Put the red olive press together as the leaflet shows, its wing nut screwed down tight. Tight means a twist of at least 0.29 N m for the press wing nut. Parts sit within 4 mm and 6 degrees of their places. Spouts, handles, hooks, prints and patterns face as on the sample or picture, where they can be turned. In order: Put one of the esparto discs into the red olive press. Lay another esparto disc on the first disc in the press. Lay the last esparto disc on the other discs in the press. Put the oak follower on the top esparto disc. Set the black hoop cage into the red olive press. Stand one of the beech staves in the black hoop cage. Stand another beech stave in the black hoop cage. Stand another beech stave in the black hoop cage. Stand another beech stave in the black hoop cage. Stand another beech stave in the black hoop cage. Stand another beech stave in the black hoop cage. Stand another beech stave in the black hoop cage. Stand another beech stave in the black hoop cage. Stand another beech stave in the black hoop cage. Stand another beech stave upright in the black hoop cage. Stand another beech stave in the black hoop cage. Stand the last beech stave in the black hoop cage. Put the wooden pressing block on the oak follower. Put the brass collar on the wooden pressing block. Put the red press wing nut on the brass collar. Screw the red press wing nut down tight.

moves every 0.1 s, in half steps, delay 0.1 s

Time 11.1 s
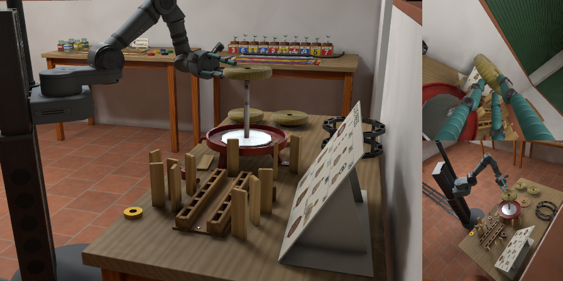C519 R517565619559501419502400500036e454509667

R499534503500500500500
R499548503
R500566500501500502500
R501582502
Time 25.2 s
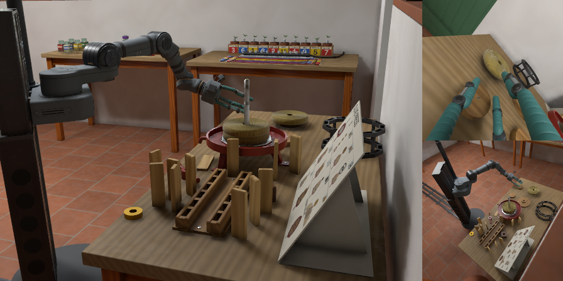C519 R536622718591535477534406493057e445550706

B530477500
B526479500
hold
hold
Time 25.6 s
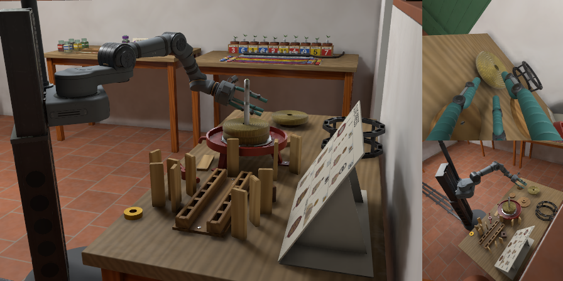C519 R551623713591535477535406492057e459550701

hold
hold
hold
hold
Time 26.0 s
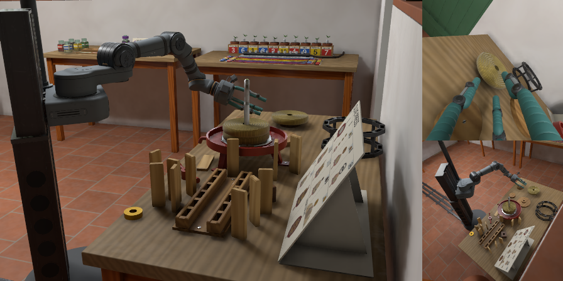C519 R549622714591535477534406493057e459550701

hold
R514514496
R528530490
R538540487500498500500
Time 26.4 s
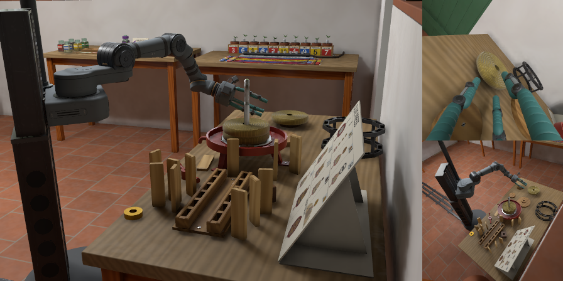C519 R551624713591535477534406492057e460552701

R544536491
R549528488
R547518489499498498467
R532504493500498494500
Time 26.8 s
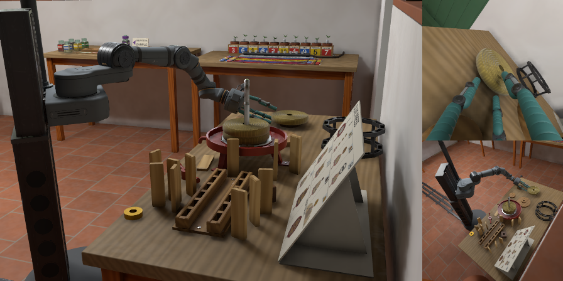C519 R561631711591535478534406493057e464563697

R514490498497500488500
R503482501496500484500
R498480501497498482500
R496482502498498484500
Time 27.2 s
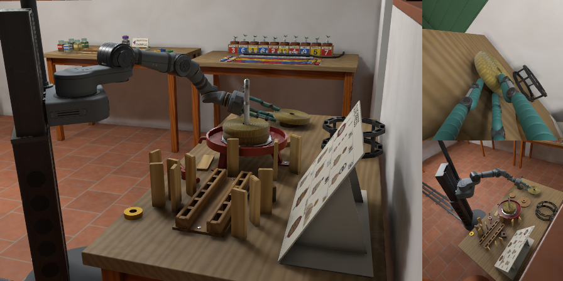C519 R564629710594526477525403495039e464570695

R494484502497500488500
R494490502499500492500
hold
hold
